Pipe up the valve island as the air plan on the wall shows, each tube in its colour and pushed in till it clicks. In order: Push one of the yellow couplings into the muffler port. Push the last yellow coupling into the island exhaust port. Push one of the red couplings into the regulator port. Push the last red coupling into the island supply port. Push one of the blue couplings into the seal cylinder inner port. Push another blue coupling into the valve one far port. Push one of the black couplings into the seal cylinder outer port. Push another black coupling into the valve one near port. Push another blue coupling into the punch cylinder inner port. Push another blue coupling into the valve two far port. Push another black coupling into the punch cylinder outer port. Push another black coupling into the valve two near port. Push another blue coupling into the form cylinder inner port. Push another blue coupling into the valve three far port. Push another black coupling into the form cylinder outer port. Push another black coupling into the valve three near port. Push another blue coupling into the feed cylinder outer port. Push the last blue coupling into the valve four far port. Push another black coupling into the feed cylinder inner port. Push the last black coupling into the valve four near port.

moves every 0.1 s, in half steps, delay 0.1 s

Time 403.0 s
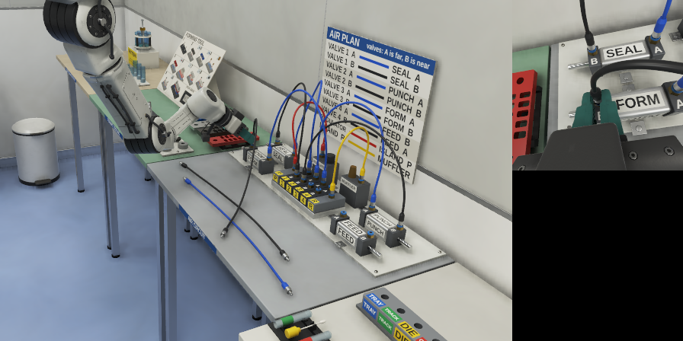C525 R503673680568564536548500412012e433634581

R494532498496500508500
R494536498
R494536496496498508500
R492536496
R492540496495498510500
hold
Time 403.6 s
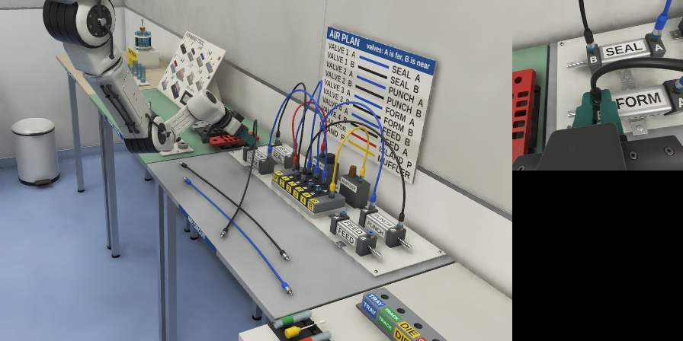C525 R503674680568564536547500412012e433634581

R492538496
R494528498496498506500e508500496
R496516498498498504500e508500496
R498506500
R500500500500498502500
R498498502
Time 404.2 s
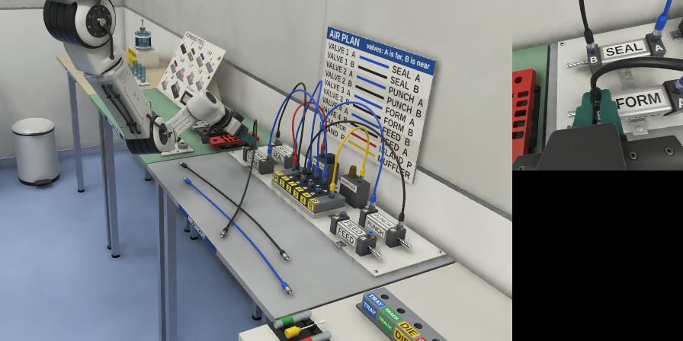C525 R503674680567565536548500412012e434634581

R498496502
hold
hold
R500498502500500500510
R500498502500500500508
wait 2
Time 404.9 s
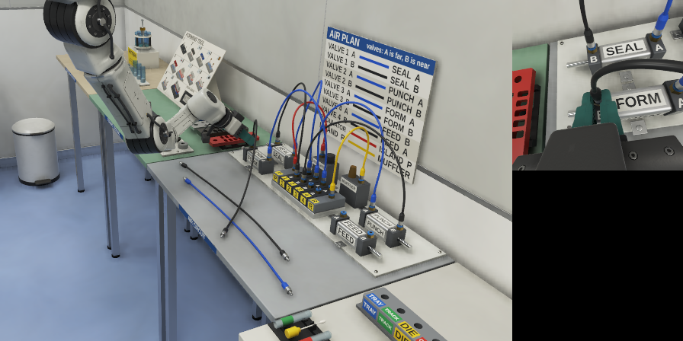C525 R503674680567565536548500412012e434634581

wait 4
R500500498
hold
hold
hold
R483486489
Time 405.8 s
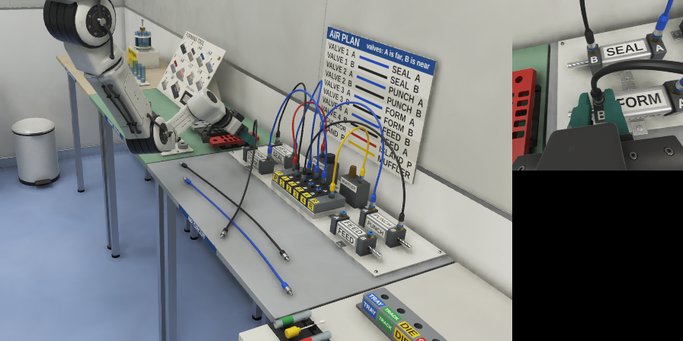C525 R503674680567565536548500412020e434634581

R463470478496498498500
R447456457486496495500
R440448436474492494500
R447454411462488496500
R460466391452486495500
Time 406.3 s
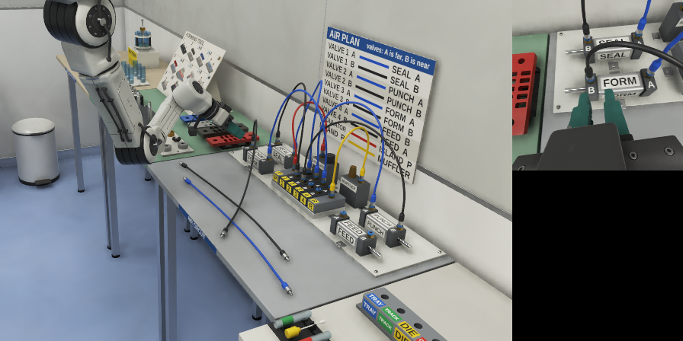C525 R491663666567568529553484417020e427640571

R475482376448486499500
R482492369448486501500
R488500363448486505500
R490506361449486507500
R490512361451486509500
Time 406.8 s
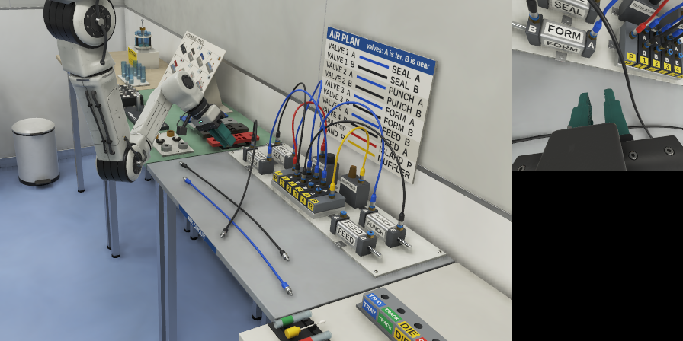C525 R486661632563577505564452440020e419645557

R490516361451486513500
R490520361453486517500
R492526363455486519500
R490530363457484521500
R490534365456484525500
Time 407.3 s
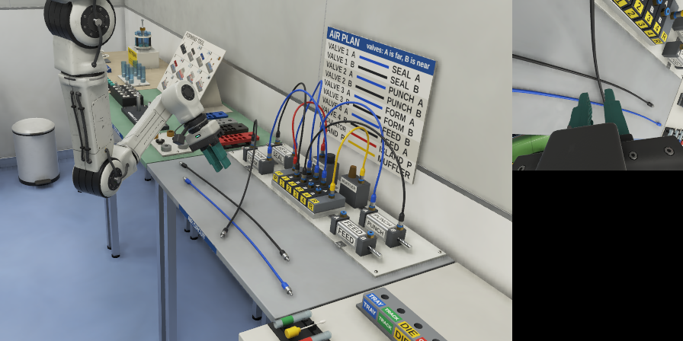C525 R483667596552583481579445472020e409647543

R494536371458484530500
R495538381460484530500
R498536404466486528500
R500530430472488526500
R503522458481490523500
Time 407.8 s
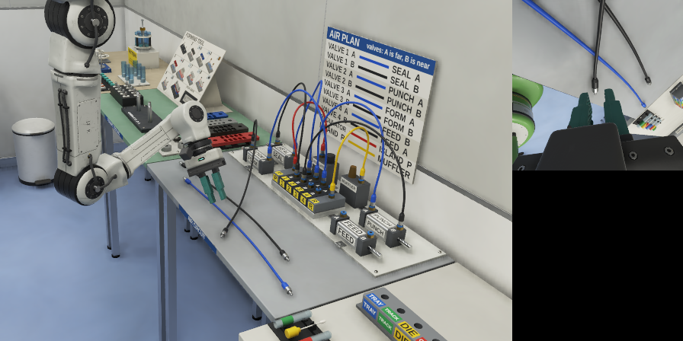C525 R482676568534585459593463500020e404647537

R503516478487492515500
R503508490494496508500
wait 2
R500500500
hold
R502502498498502502500
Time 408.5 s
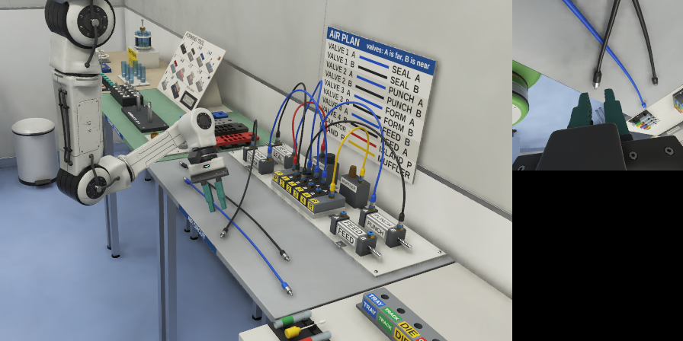C525 R483678565529584455595470506020e405647537

R504506492494506506500
R511512487491508510500
R515518481491508510500
R515526477492508508500
R513530477489510509500
